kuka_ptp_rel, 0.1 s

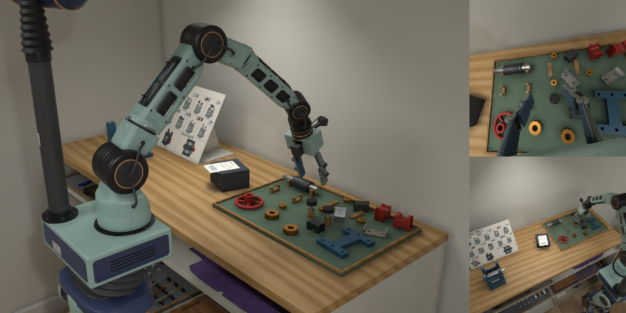R joints 5 36 -3 95 25 28 -37, 669 -34 151, 41 12 -90, 19 -98 -4, 71. Torso joints 422. Base. Camera -525 -1116 830, 59 72 -36, 77 -63 -1

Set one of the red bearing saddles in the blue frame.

PTP_REL {A1 4.58, A2 1.92, A3 2.48, A4 -2.14, A5 1.01, A6 -0.14, A7 -4.48}
GRIP(68.0)
